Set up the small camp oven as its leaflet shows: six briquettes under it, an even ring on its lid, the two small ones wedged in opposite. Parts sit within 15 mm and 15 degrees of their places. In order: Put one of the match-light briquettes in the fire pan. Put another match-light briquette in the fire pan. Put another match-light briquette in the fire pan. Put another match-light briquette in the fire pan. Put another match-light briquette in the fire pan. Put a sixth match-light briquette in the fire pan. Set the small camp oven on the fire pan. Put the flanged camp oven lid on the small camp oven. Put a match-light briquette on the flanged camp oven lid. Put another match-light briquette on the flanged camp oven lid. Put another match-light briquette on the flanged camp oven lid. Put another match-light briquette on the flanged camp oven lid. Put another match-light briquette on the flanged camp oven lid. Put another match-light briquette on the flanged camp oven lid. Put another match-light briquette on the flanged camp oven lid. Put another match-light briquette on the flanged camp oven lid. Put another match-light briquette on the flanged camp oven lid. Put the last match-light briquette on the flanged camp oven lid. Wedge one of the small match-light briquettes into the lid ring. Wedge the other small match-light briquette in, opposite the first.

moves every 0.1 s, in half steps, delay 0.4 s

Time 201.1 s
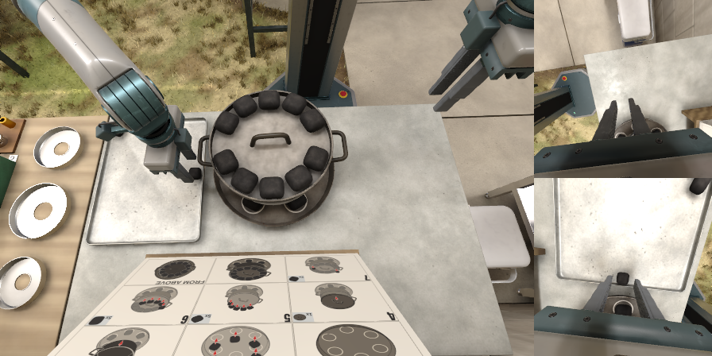C570 R446645308500600500500500600050e397562376 L577603325500600500502500400027e657551347

hold
hold
R502496501
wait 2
R504516502500500500493
R505534503
R505544503
R503540504
R501526503
hold
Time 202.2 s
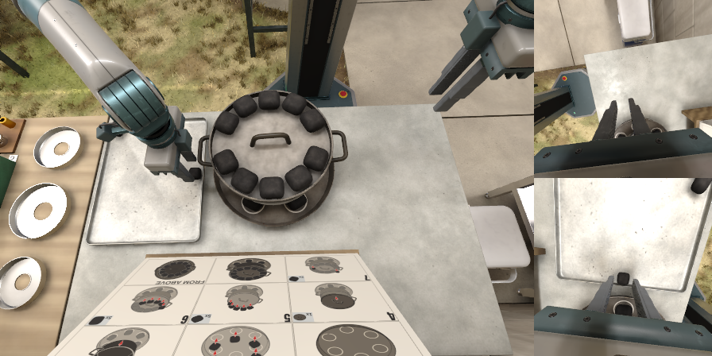C570 R446646308500600500500500600043e397562376 L577603325500600500502500400027e657551347

hold
hold
hold
R501496503500500500486
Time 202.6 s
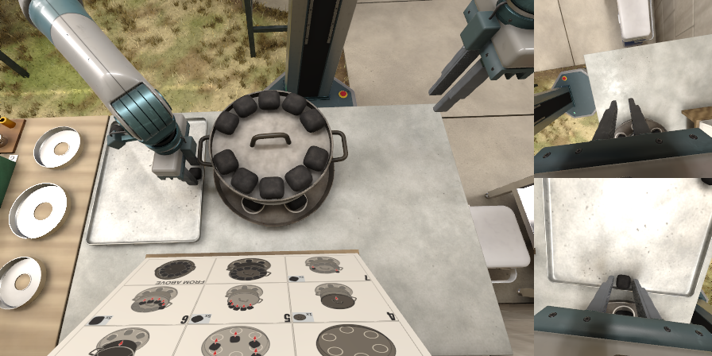C570 R446652308500600500500500600043e397565375 L577603325500600500502500400027e657551347

hold
hold
R504498502
R504498502500500500497
hold
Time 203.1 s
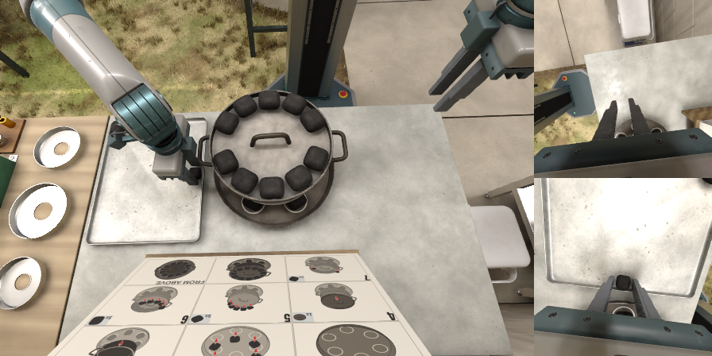C570 R446653308500600500500500600031e397565375 L577603325500600500502500400027e657551347

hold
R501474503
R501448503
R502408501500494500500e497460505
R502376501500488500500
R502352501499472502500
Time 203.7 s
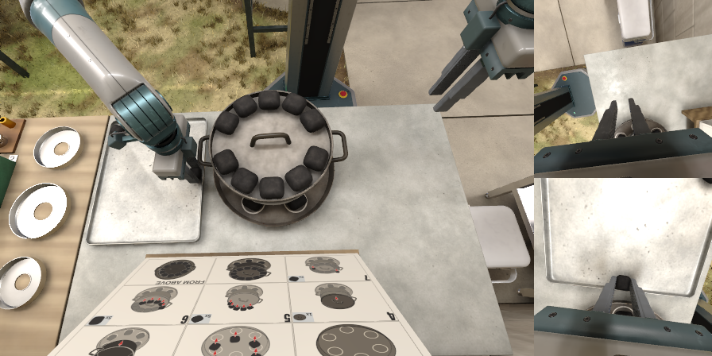C570 R446653308500600500500500600031e397565375 L577603325500600500502500400027e657551347

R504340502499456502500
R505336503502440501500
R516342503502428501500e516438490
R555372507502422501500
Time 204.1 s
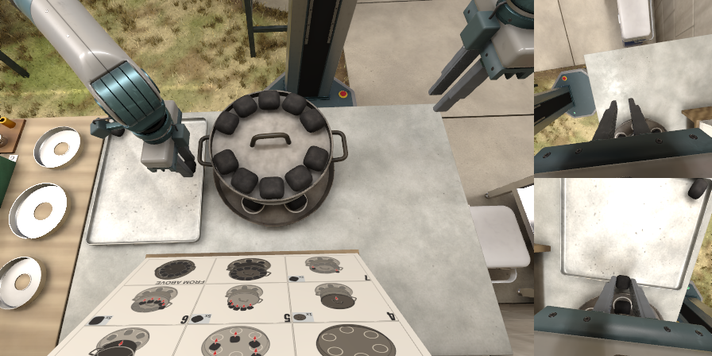C570 R446638308500600500496500600031e396560376 L577603325500600500502500400027e657551347

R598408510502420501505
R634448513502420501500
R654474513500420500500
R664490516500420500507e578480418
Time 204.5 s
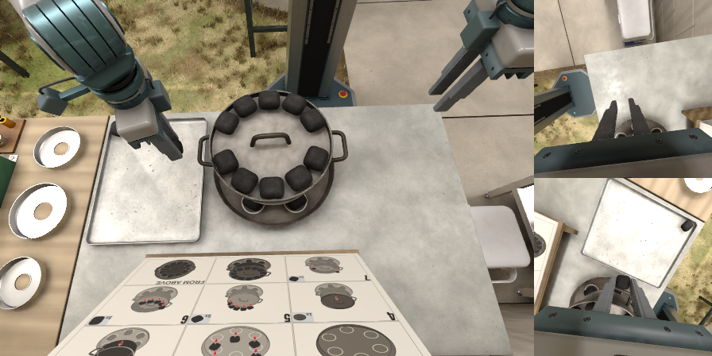C570 R447613308500600500464500593032e397551377 L577603325500600500502500400027e657551347

R666496517500422500500e585482417
R666496517500422500500e595484415
R666498515501422498500e603486417
R666498515501424498500
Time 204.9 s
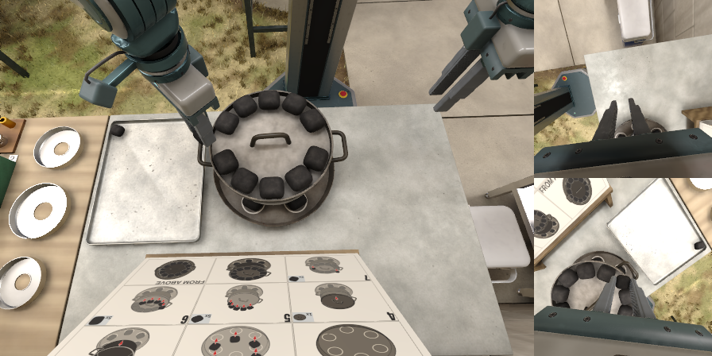C570 R468604309499600500427499568031e405545368 L577603325500600500502500400027e657551347

R665502514501430498500
R658516515501444498500
R642534514499460497500
R601554512499476497500
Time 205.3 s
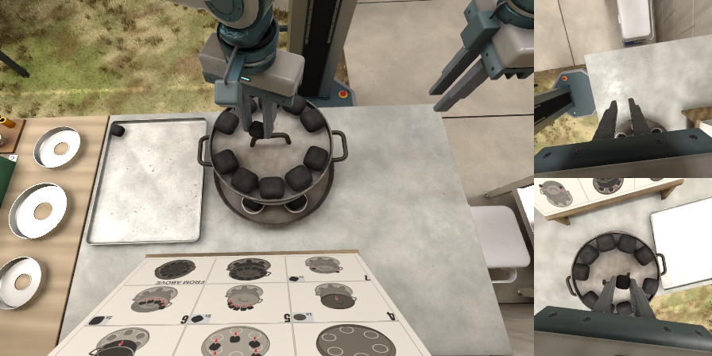C570 R494604311499600500405499531031e419542355 L577603325500600500502500400027e657551347

R556564508
R522560504
R505550503e506528492
R501530503e504514496
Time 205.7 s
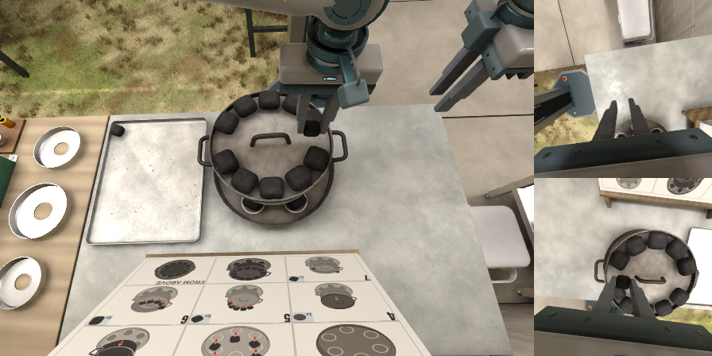C570 R519607313499600501400499501031e438542343 L577603325500600500502500400027e657551347

hold
R501504503
hold
hold
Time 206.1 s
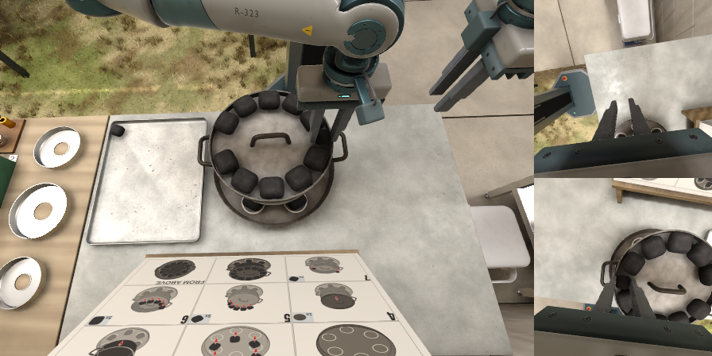C570 R523617313500600500400500498031e443547339 L577603325500600500502500400027e657551347

R499500502500500500512
hold
hold
hold
R499496502
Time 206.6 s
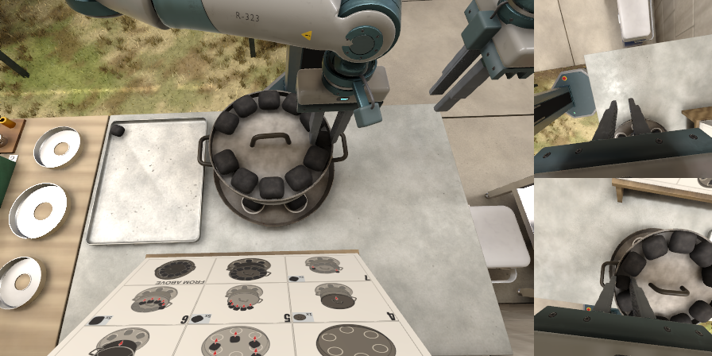C570 R524618313500600500400500498031e443547339 L577603325500600500502500400027e657550347

R499476502
R494454504499500502500
R459438511
R417436519500502500500
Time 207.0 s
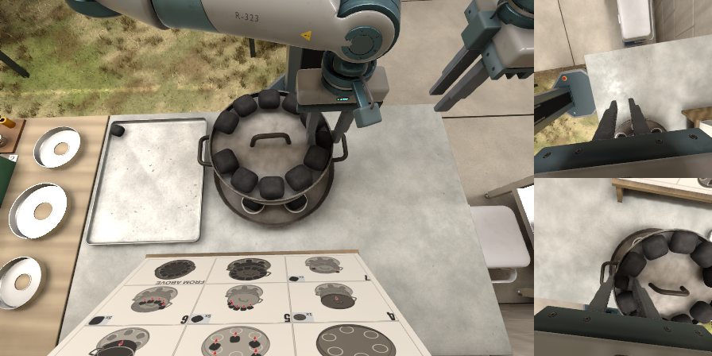C570 R524618313500600500400500498043e443548339 L577603325500600500502500400027e657551347

R375452528500504500500
R351472531500508500500e375496577
R340490535500510500500
R336496535502512501500
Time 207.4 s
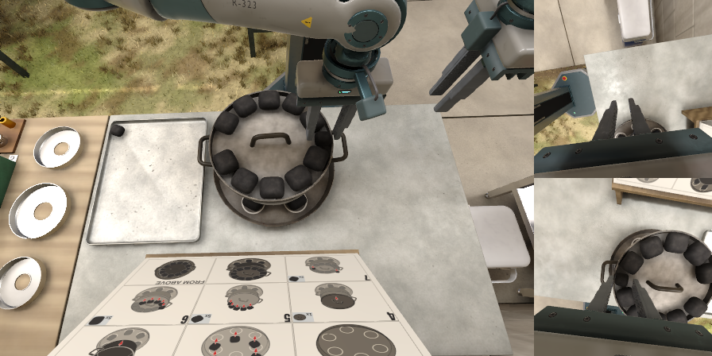C570 R522613313500600500400500498043e442545340 L577603325500600500502500400027e657550347

R335498537502512501500
R335498537502514501500
R335498537501514503500e395524613
R335500537501514503500e404524618
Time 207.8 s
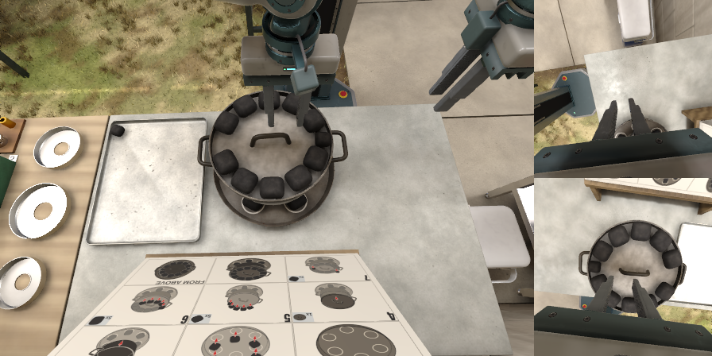C570 R501607318500600499400500501043e423543352 L577603325500600500502500400027e657551347

R337510536501514503500e416526617
R339520537499514502500
R342536536500514500500
R345548535500514500500
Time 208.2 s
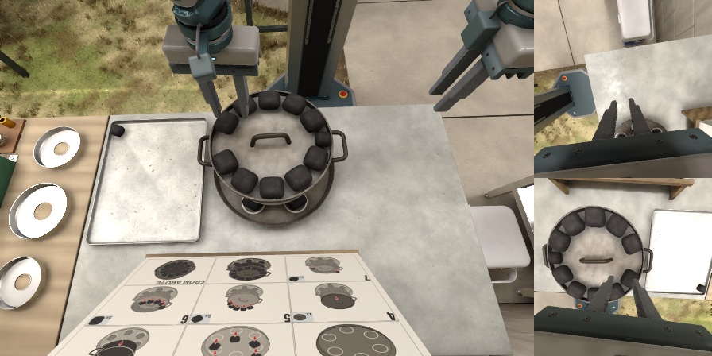C570 R474607323501600500400501508043e403547370 L577603325500600500502500400027e657551347

R347558534501514503500
R350562533501514503500
R352564534501514503500
R350564533499514502500
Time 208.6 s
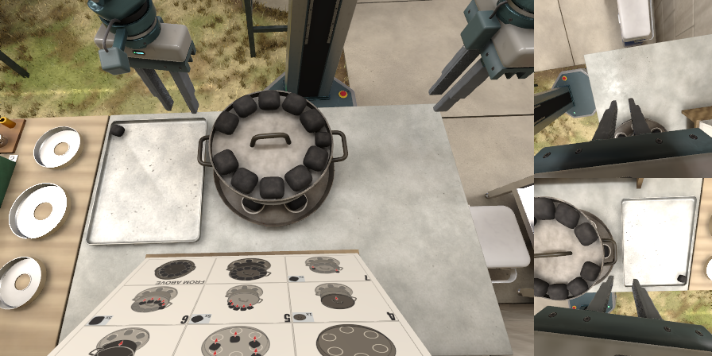C570 R448610329501600500401501516043e389553390 L577603325500600500502500400027e657551347

R349564535499514502500
R350566533499512502500
R360576531499510502500
R377584528
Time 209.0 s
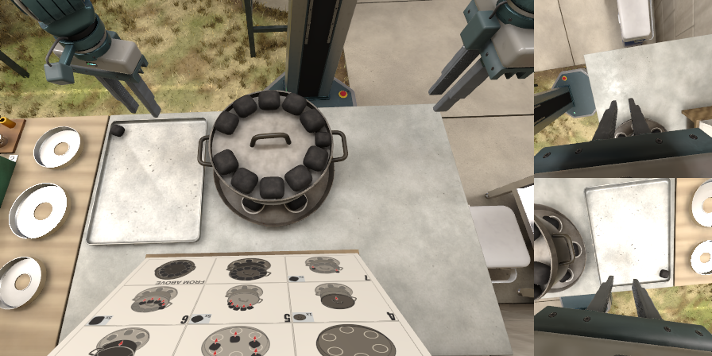C570 R423620333501600500403501524043e382560408 L577603325500600500502500400027e657551347

R412582521
R446572514
R476546508498502504500
R491524505
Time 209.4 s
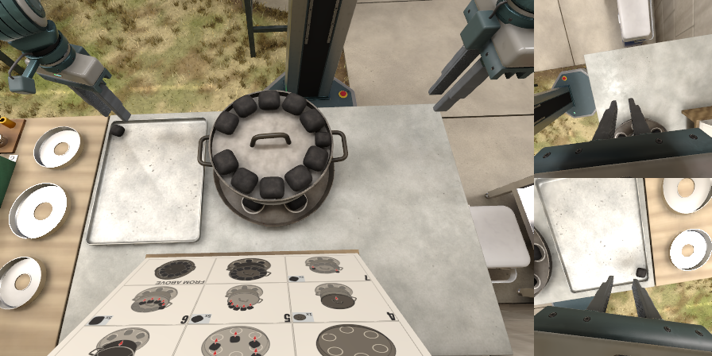C570 R399631338501600500405501530043e379564421 L577603325500600500502500400027e657551347

hold
hold
R502498501500500500500
hold
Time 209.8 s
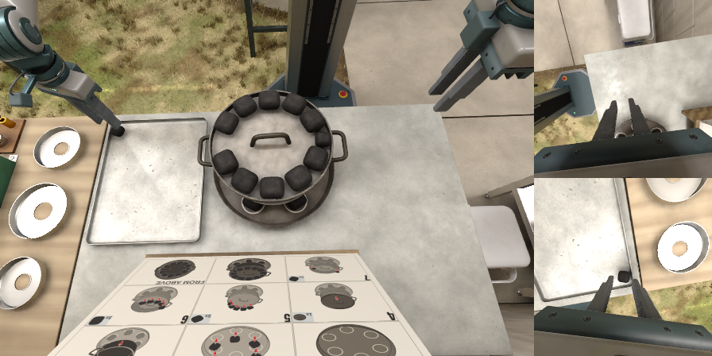C570 R387644341501600500405501532043e378565425 L577603325500600500502500400027e657551347

hold
R504516502
R505534503500498500500
R504542502
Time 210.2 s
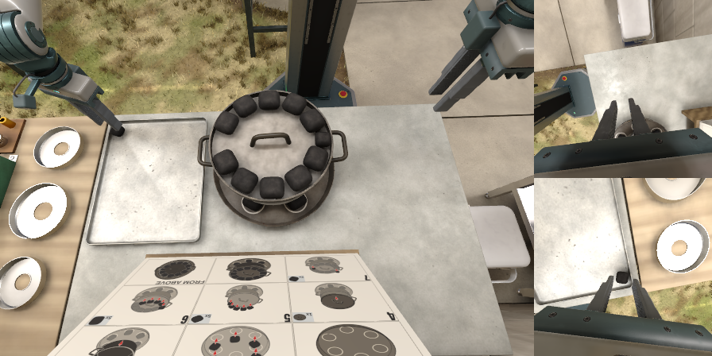C570 R387645341500600500405500532043e378566426 L577603325500600500502500400027e657551347

R504538502
R502524501
hold
hold
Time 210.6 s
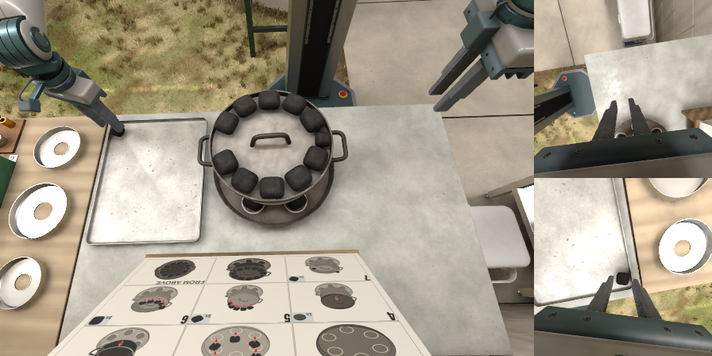C570 R387648341500600500405500532043e378566425 L577603325500600500502500400027e657551347

hold
hold
R502498501500500500486
hold
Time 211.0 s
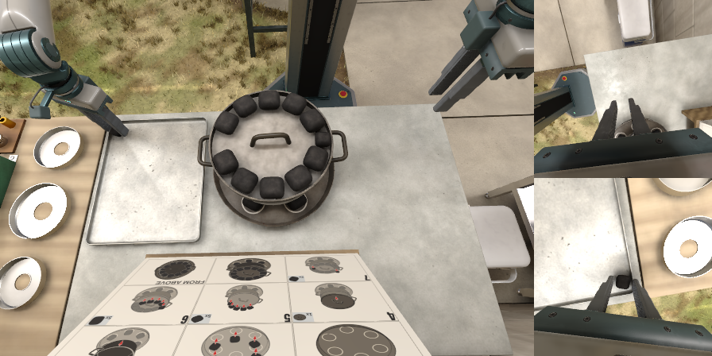C570 R387652341500600500405500531043e378566424 L577603325500600500502500400027e657551347

hold
R502498501500500500497
hold
hold
R501476503
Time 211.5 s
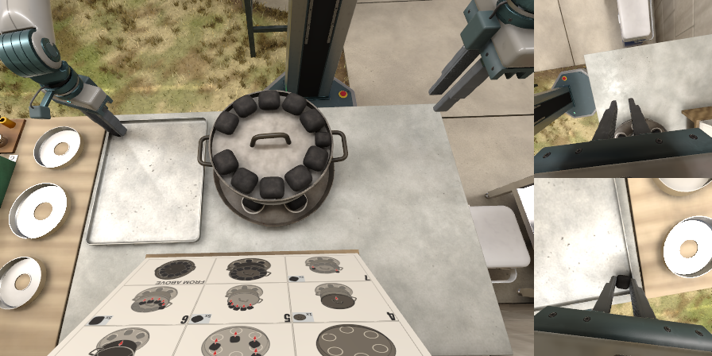C570 R387652341500600500405500531031e378566424 L577603325500600500502500400027e657551347

R506452501
R522418495
R546396487500496500500
R577392475500492500500
R606402465500488500500e509480442 Le498504499
R625412459500484500500e517474421
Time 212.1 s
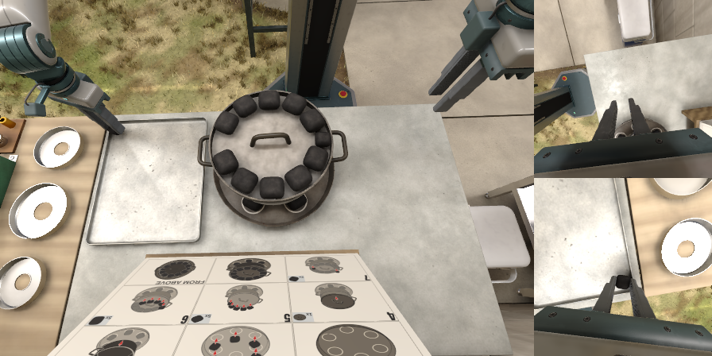C570 R388648341500600500405500531031e378566424 L577603325500600500502500400027e657551347

R633418456500482500500
R636420455502480501500
R637422456502480501500
R637424456500480500500
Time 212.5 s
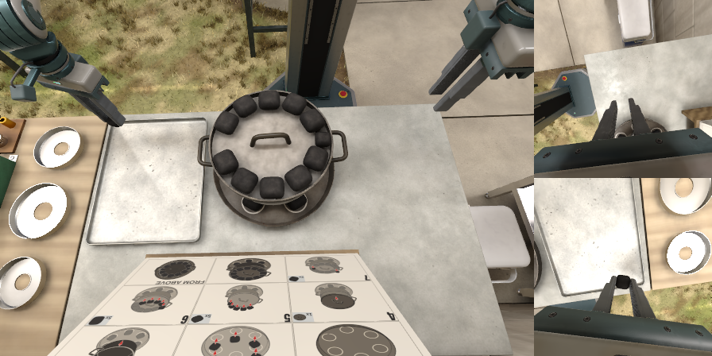C570 R400633336500600500404500527031e379564421 L577603325500600500502500400027e657551347

R638424455500482500500e546456389
R640426455501480498500
R641428454501480498500
R646440454500482500500
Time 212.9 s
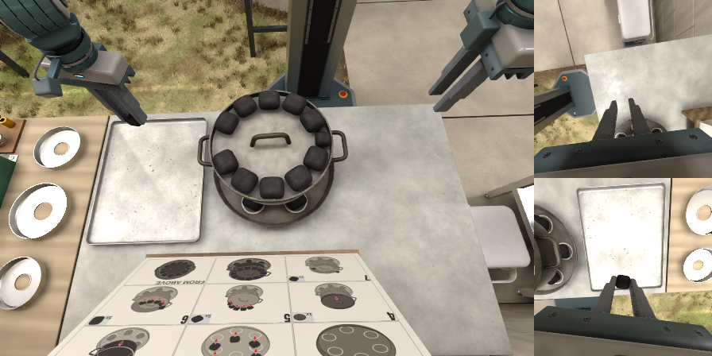C570 R421620329499600500401499517031e382560406 L577603325500600500502500400027e657551347

R646458454500482500500
R643492454500486500500
R630522457499490497500e575490401
R594550473499494497500
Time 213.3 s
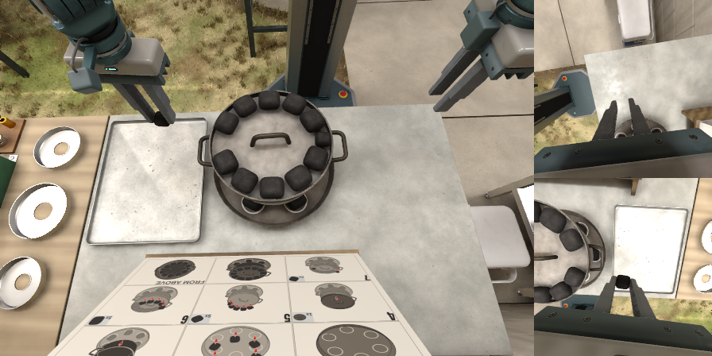C570 R443608321500600500400500506031e390553389 L577603325500600500502500400027e657551347

R554562486
R521562497
R506548501
R501530503
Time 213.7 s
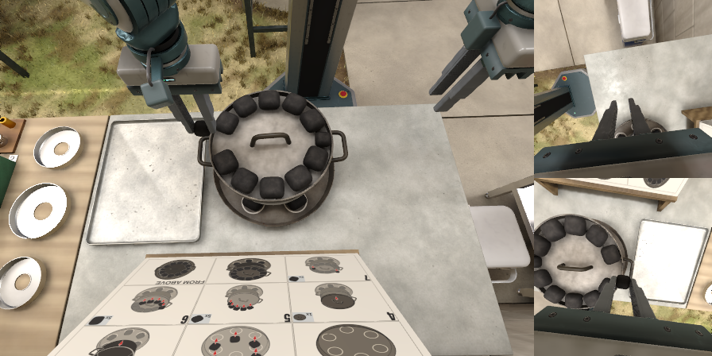C570 R465608313499600501400499499031e402548371 L577603325500600500502500400027e657551347

hold
hold
hold
hold
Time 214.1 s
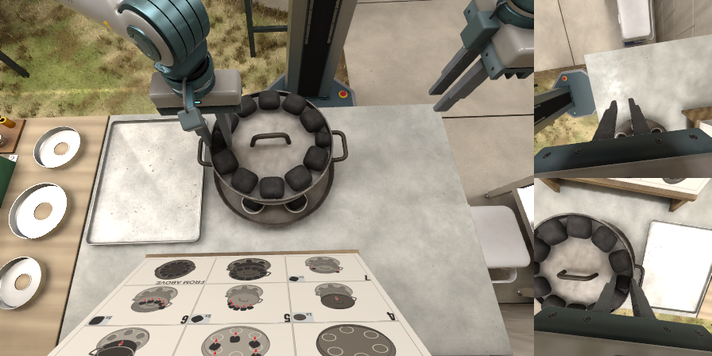C570 R470617312500600500400500498031e405551366 L577603325500600500502500400027e657551347

R501500503500500500518
hold
hold
hold
R501490503
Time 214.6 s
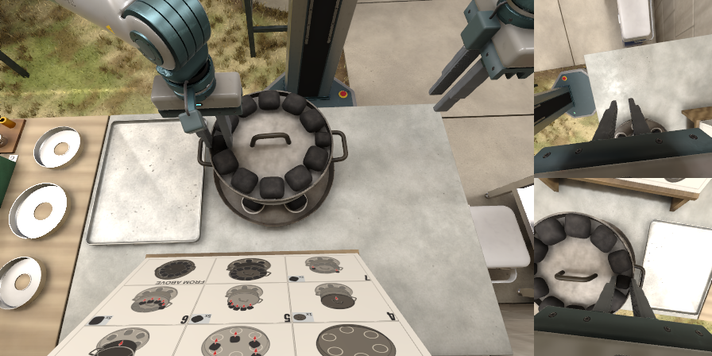C570 R470618312500600500400500498031e404552367 L577603325500600500502500400027e657551347

R501470503
R490442502
R471412504
R441404507e479464534
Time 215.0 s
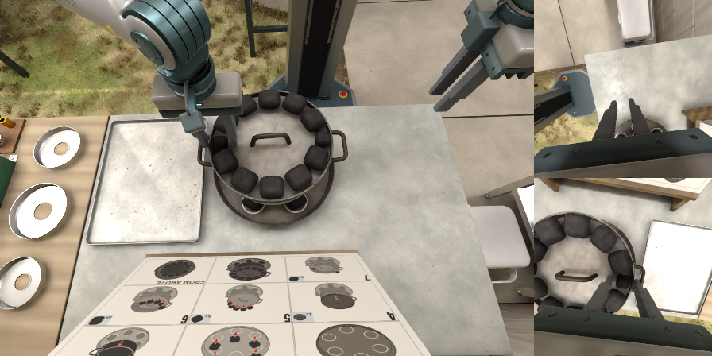C570 R470618312500600500400500498049e404552367 L577603325500600500502500400027e657551347

R405416511
R375438514
R357458514
R352470514
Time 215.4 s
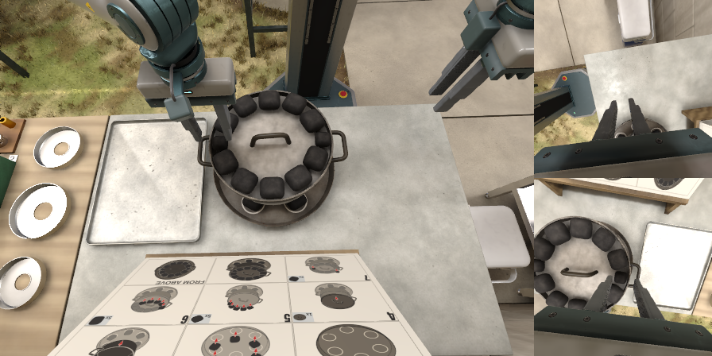C570 R467609312500600500400500498049e404550368 L577603325500600500502500400027e657551347

R356474516
R374478516e467504557
R400482513e477502542
R433488509
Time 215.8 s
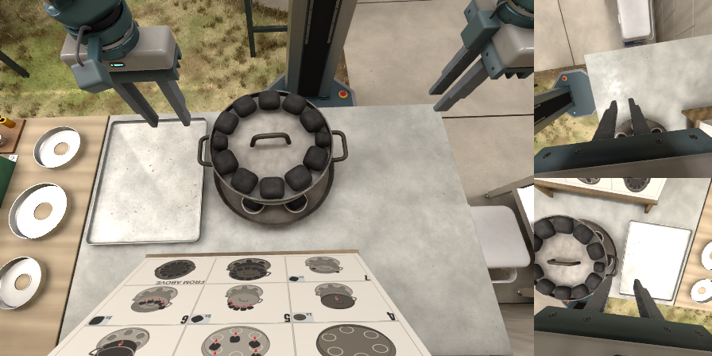C570 R447599314501600500400501498049e397547378 L577603325500600500502500400027e657551347

R464492505
hold
hold
hold
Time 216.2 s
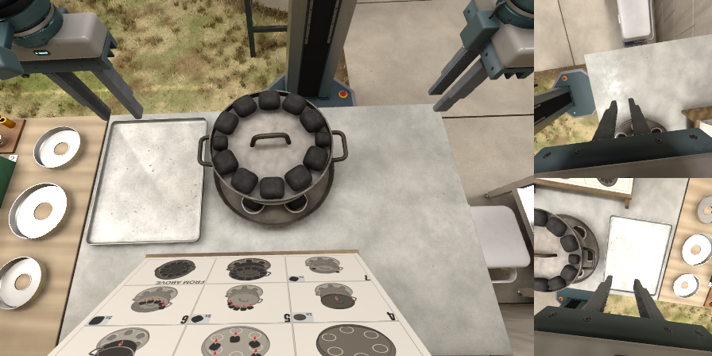C570 R428596316501600500400501498049e390549389 L577603325500600500502500400027e657551347

hold
hold
hold
hold
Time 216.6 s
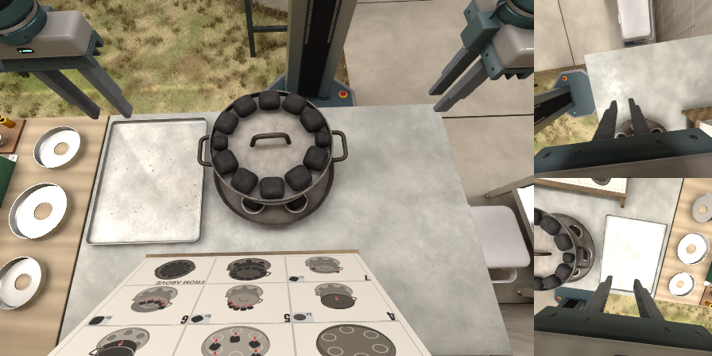C570 R425596316500600500400500497049e389549391 L577603325500600500502500400027e657551347

hold
hold
hold
hold
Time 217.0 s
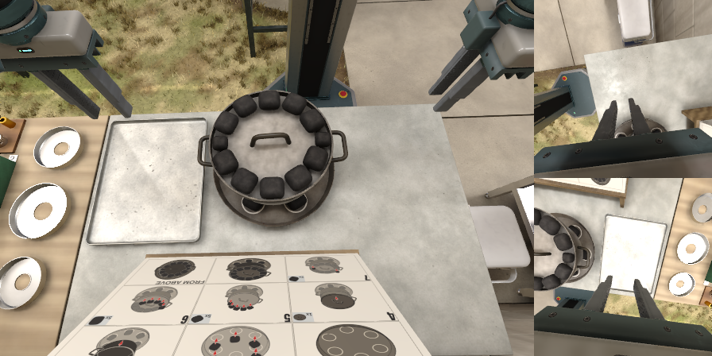C570 R424596316500600500400500498049e389549391 L577603325500600500502500400027e657551347

hold
